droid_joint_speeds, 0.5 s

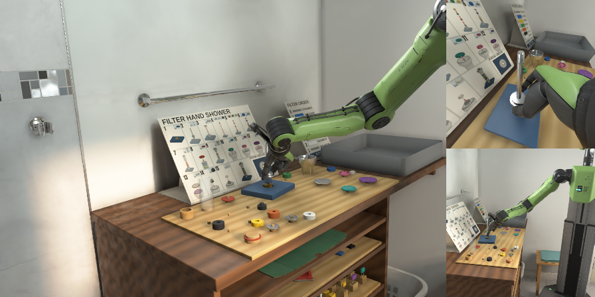R joints 4 43 80 -101 150, 360 -603 70, 26 -42 -87, -86 -51 -1, 21, tips 14 22 124, 16 71 126, 6 44 63, -10 43 56. Torso joints 771. Base. Camera 914 514 427, -33 -92 -21, -93 35 -6

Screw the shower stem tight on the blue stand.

[0.41, -0.09, -0.48, -0.23, 0.14, 0.94, 0.002, -0.001, 0.002, 0.000, 0.000, 0.000, 0.000, 0.000, 0.000, 0.000, 0.000, 0.000, 0.000, 0.000, 0.000, 0.000]
